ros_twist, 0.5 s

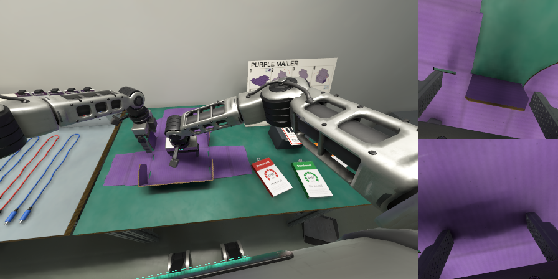R 468 35 16, 20 -1 -98, 7 100 0, 89. L 545 175 50, 0 1 -100, 100 -7 0, 107. Base. Head -9 50. Camera 114 -13 521, 64 -10 -76, -15 -99 0

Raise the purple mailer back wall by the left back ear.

right_twist: {linear: {x: 0.000, y: 0.000, z: 0.000}, angular: {x: 0.00, y: 0.00, z: 0.00}}
right_gripper: {position: 0.090}
left_twist: {linear: {x: -0.055, y: 0.003, z: 0.050}, angular: {x: 0.00, y: 0.10, z: 0.00}}
left_gripper: {position: 0.107}
cmd_vel: {linear: {x: 0.000, y: 0.000}, angular: {z: 0.000}}
head: {pan: 0.00, tilt: 0.00}
